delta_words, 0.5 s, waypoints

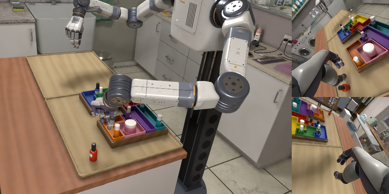R -299 517 1393, 0 100 0, -14 0 -99, 28, tips 15 25 124, 24 69 125, 6 69 125, -10 40 66, -21 39 60. L -69 581 809, -1 100 1, 49 1 -87, 24, tips 15 -27 124, 24 -66 125, 6 -67 126, -10 -41 60, -21 -39 55. Base. Camera 715, 6 49 87, 99 -12 0

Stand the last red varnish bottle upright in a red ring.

R left 1 open 1t500500500i500500500m500500500r500500500l500500500 L left 36 down 30 near 56 tipnear 1 tipright 1 open 1t500499500i500500500m500500500r500501506l500499505
